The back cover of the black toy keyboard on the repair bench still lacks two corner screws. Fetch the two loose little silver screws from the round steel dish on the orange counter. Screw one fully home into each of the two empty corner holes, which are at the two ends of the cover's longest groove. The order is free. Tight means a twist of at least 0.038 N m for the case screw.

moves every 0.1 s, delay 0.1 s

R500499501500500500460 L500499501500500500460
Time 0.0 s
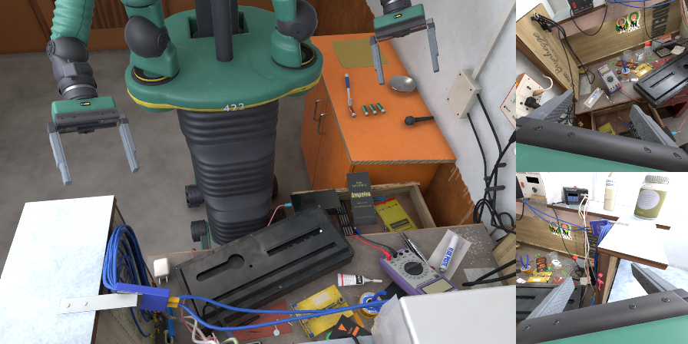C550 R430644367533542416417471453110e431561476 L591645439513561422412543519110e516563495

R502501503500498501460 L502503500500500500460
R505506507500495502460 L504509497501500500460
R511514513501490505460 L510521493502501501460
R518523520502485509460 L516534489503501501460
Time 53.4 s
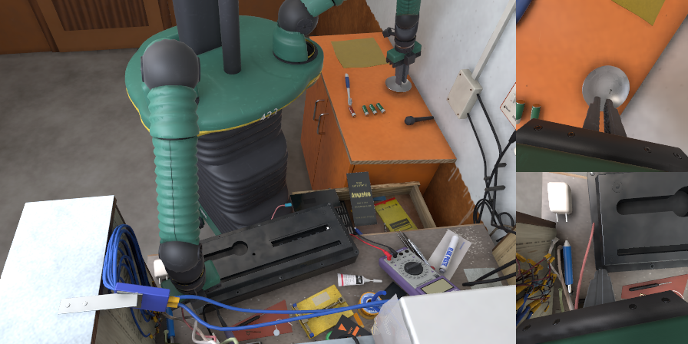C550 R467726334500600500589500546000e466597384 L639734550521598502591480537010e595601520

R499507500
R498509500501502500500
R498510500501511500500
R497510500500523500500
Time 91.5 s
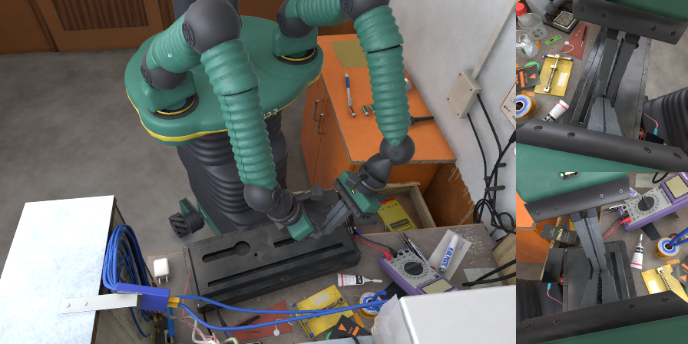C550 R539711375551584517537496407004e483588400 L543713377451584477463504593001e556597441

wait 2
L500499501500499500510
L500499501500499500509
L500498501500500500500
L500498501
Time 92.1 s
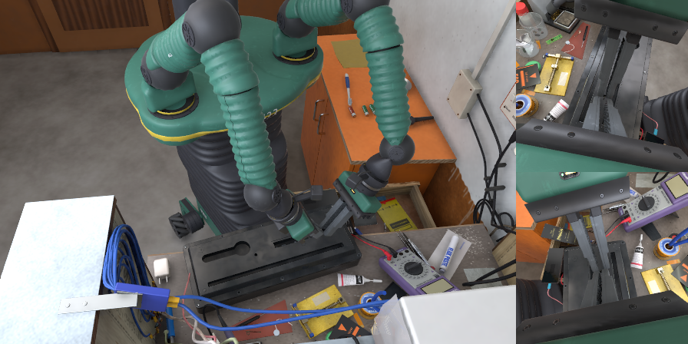C550 R539712375551584517537497407004e483588400 L543713377451584477462504592010e556597441

hold
hold
L503493503
L507487506
L516481514499497499500
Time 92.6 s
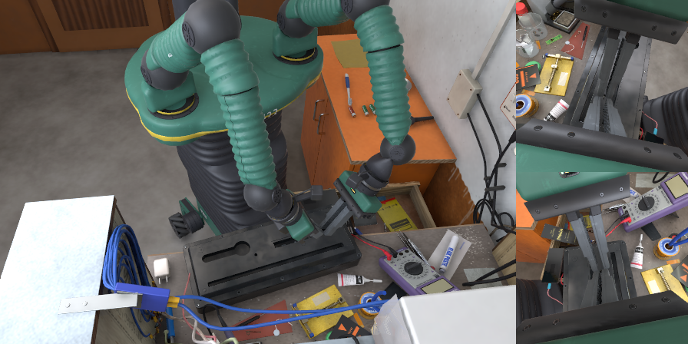C550 R539712375551584517537497407004e483587400 L544711377451584477462504593010e556595442

L526478523498493498500
L535480534497488497500e505472528
R500497501 L540484542496484497500
R497493500 L543487546496482496500
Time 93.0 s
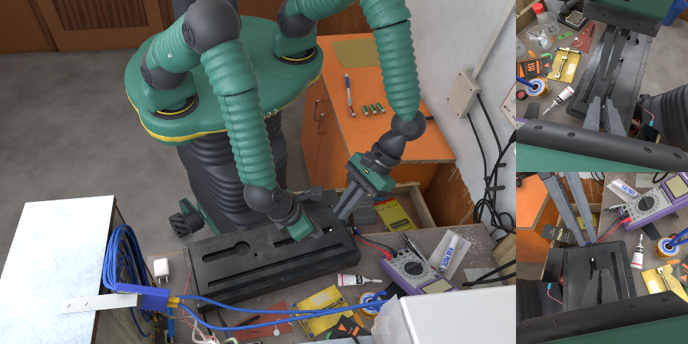C550 R539711375551584517537497407004e483587400 L554704385456585470454507588010e558587450

R495489498499498500500 L544489547496481496500
R497489498496489499500 L543490548496481496500
R502492499493479498500 L543491548496481495500
R507496500490472497500 L543492548496481495500
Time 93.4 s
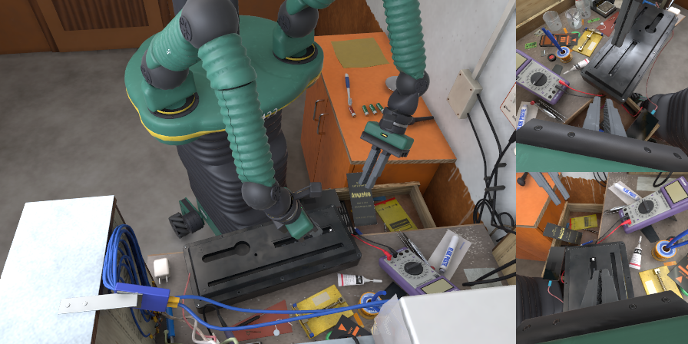C550 R538708374550585518543494410004e482586401 L573700404471584454432516572010e562577466

R509498500489468497500 L543492548496481496500
R510499500488467497500 L543492548496481496500
R510500500488466497500 L544492548496480495500
R511500500488466497500 L543492549496480495500
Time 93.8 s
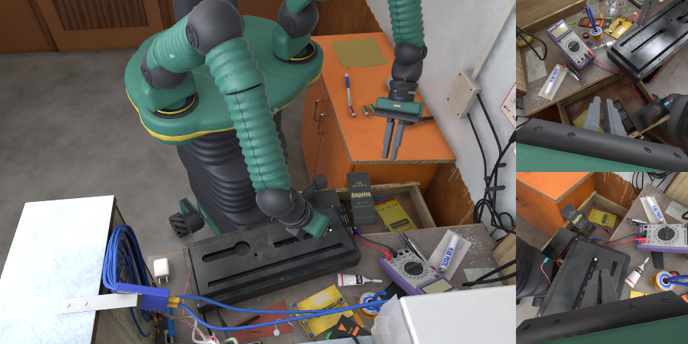C550 R541708374543586526577480439004e485589400 L592696424491582443416525549010e563572480

R511500500488467497500 L543492550496481495500
R511500499487467497500 L543492550495481495500
R510501499487466497500e514510503 L543491549495480495500
R510501499488466497500 L540492546496481496500
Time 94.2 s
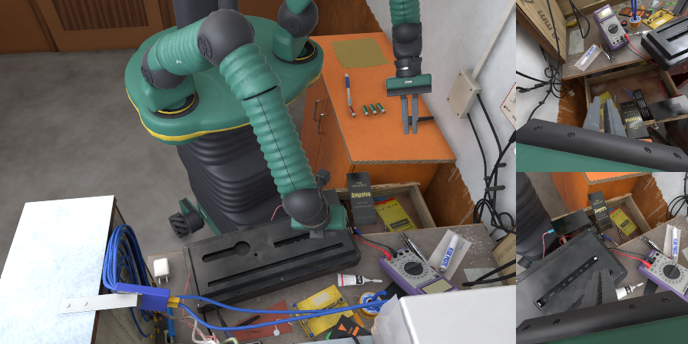C550 R546708374533590529594470487004e489593399 L611693444514577438408534521010e566571489

R511501499488467497500 L536492543497483496500
R511501498488467497500 L530493535497486496500
R510501498488467497500 L523494527497489497500
R510501497488466497500 L515496519498493498500
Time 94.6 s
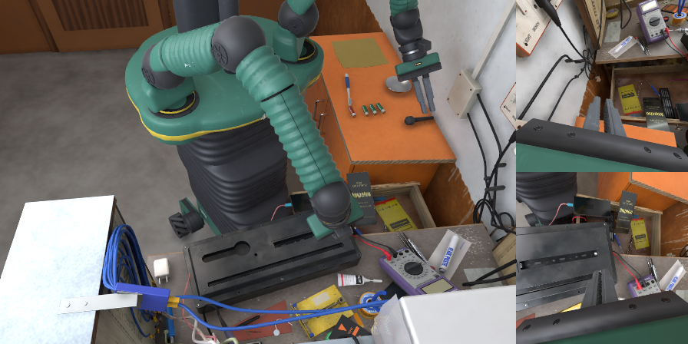C550 R551709373522594527586468539004e494597400 L627691462533572440408539496010e569572494

R511501497488466497500 L509496512499496499500
R511502498488466497500 L504497506500497499500
R511501497488467497500
R512501497488467497500
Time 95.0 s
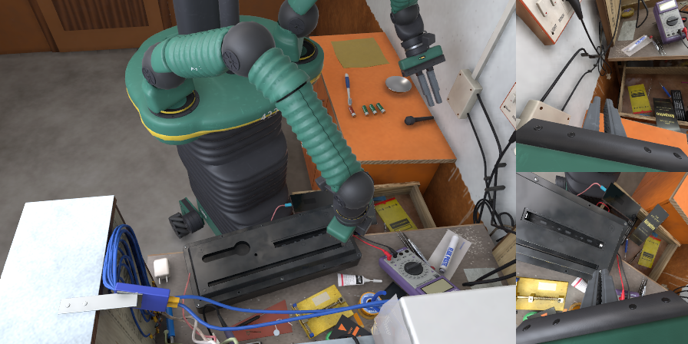C550 R556710372514597519555476580004e498600401 L632690468539571441409540488010e570573496

R513501497488466497500
R513501497488466498500
R513502497488467499500
R513502496489469500500
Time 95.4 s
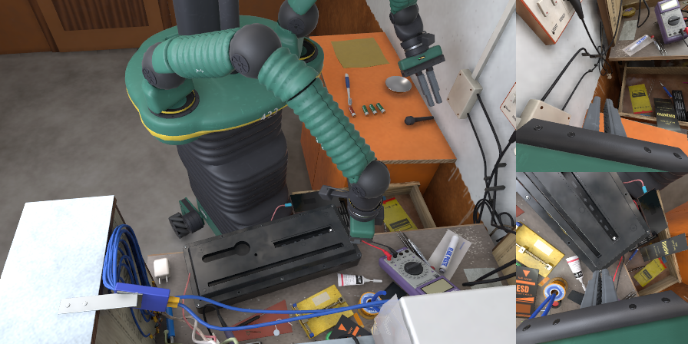C550 R562711370510599509508490599004e501602403 L632690467539571441409541488010e570572496

R512504496491472501500
R510511497495480505500
R508518498498490508500
R505517500499497506500
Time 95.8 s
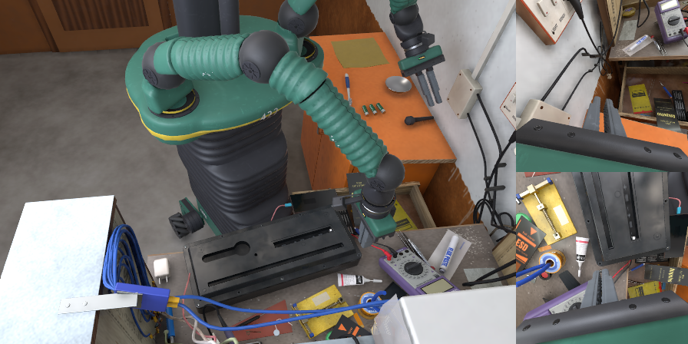C550 R568716368503600500468501595004e508612405 L632690468539571441409541488010e570572496

R501512500
R499505501
R498500500500500499500
hold
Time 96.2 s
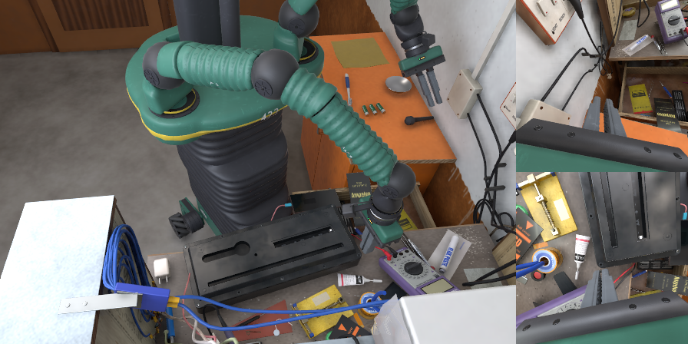C550 R569720368500600500466500594004e510615405 L632690467539571441409541488010e570572496

hold
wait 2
L498498500
R498498501
R498498500
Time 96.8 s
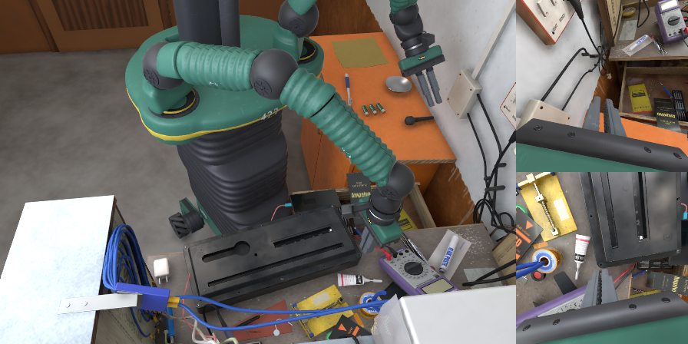C550 R569720368500600500466500594004e509615405 L632690467539571441409541488010e570572496

R498498500 L498498500
hold
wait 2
R498500500
R498501500
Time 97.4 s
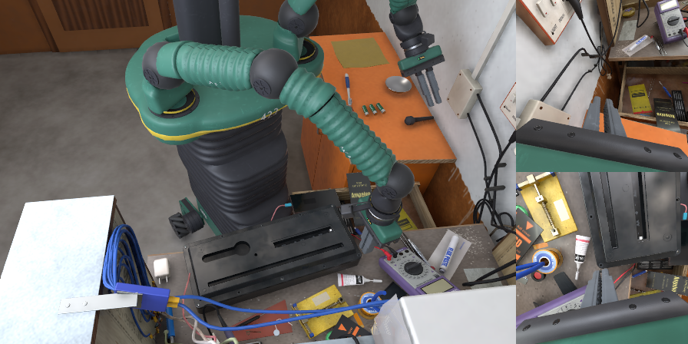C550 R569720368500600500466500594004e509615405 L632690467539571441409541488010e570572496

R497503500
R497505500
R497507500
R498506500
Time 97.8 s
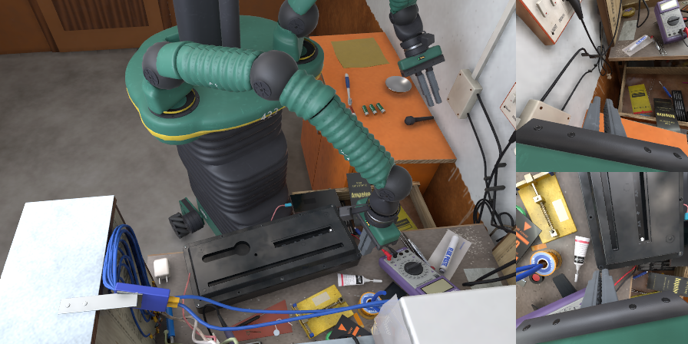C550 R568722368500600500466500594004e509616404 L632690467539571441409541488010e570572496

R498503500
R498501500
hold
hold
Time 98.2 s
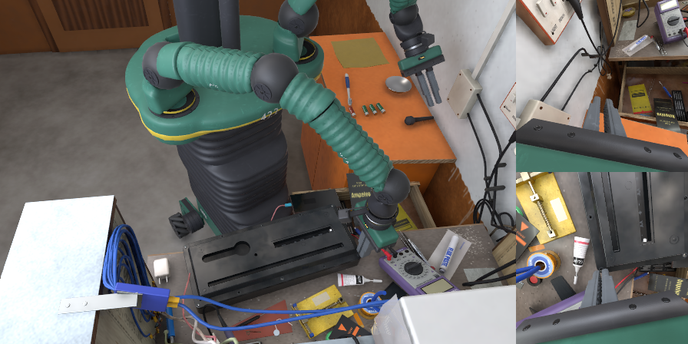C550 R568724368500600500466500594004e510617404 L632690467539571441409541488010e570572496

hold
R499499501
hold
R498500501
hold
R499500500
hold
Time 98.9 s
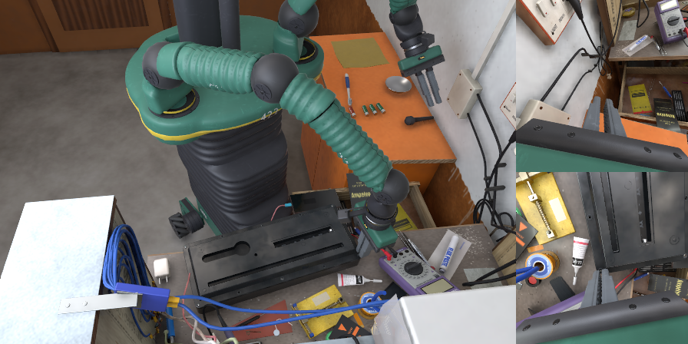C550 R567725368500600500466500594004e510617404 L632690467539571441409541488010e570572496

hold
R499499501
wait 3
R498499500
hold
hold
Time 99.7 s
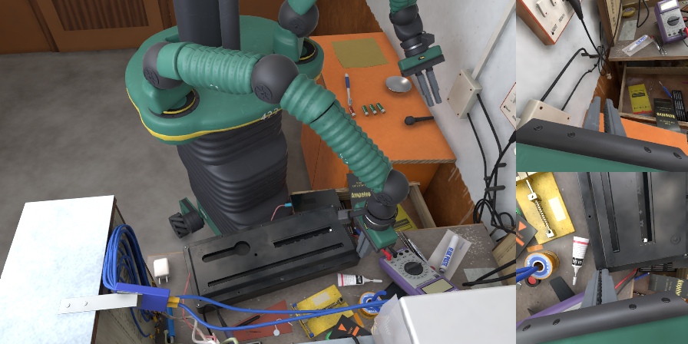C550 R568726368500600500466500594004e510617404 L632690467539571441409541488010e570572496

hold
R499499500
R499500500
R499501501
R499501501
hold
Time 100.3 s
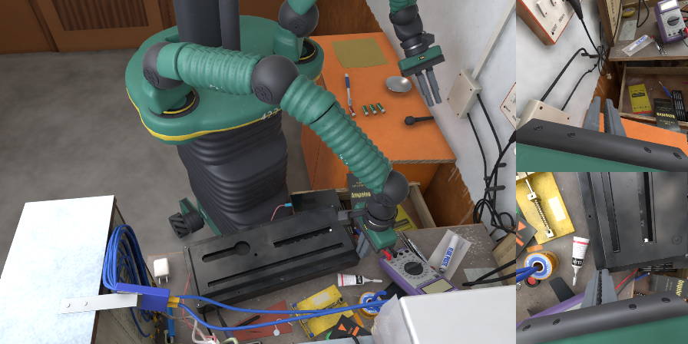C550 R568726368500600500466500594004e510618404 L632690467539571441409541488010e570572496

R498500500
hold
hold
hold
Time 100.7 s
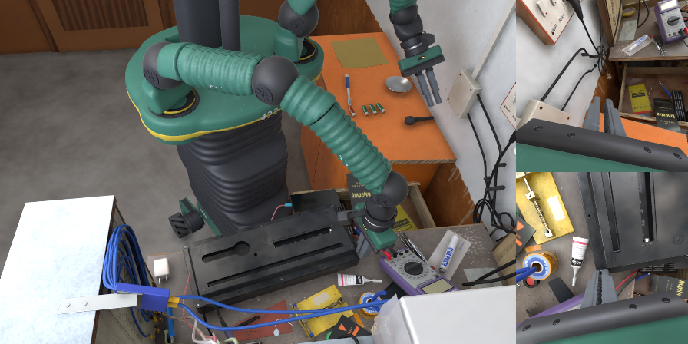C550 R568727368500600500466500594004e510618404 L632690467539571441409541488010e570572496

R499498499500510500500
R499498498500521500500
R499498498500533500500
R499498497500541500500
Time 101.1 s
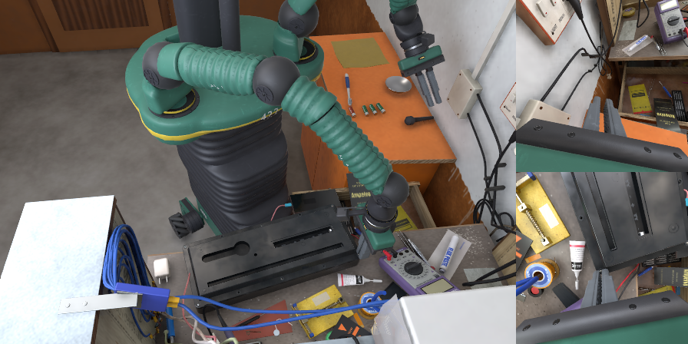C550 R568727367500600500486500599004e510619404 L632690467539571441409541488010e570572496

R498498497500546500500
R498498497500547500500
R497498497500547500500
R496498497500547500500
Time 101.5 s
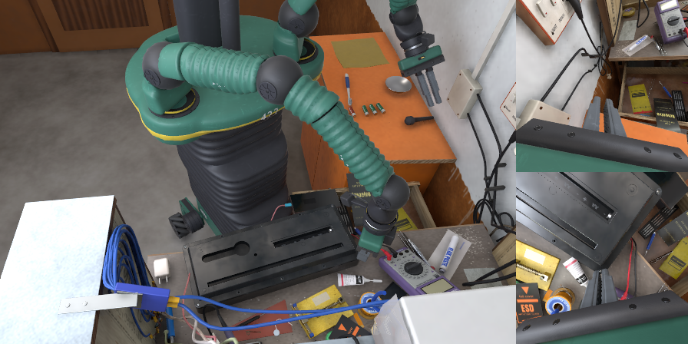C550 R567727366500600500557500582004e512620407 L632690467539571441409541488010e570572496

R496498498499547500500
R496498498499546500500e500500500
R496498499500538500500
R496498499500527499500
